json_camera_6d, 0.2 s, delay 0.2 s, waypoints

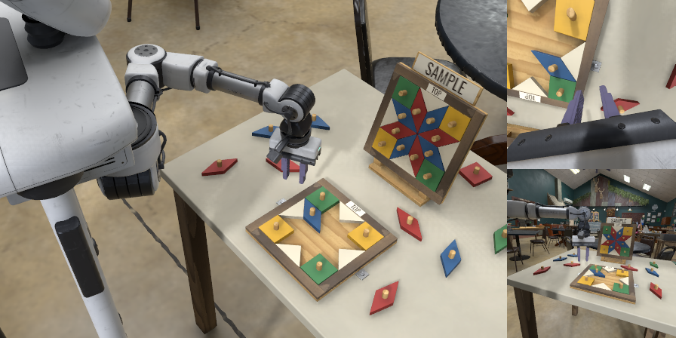R 98 16 1448, 3 70 71, -92 -26 29, 30. Base. Camera 1921, -2 -70 -71
{"arm": {"position": [0.098, 0.016, 1.448], "rotation": [-0.387, 0.664, -0.639, -0.922, -0.259, 0.289], "gripper": 0.030}, "base": [0.000, 0.000, 0.000]}

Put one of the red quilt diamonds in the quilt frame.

{"arm": {"position": [0.082, -0.043, 1.516], "rotation": [-0.382, 0.667, -0.640, -0.924, -0.255, 0.286], "gripper": 0.030}, "base": [0.000, 0.000, 0.000]}
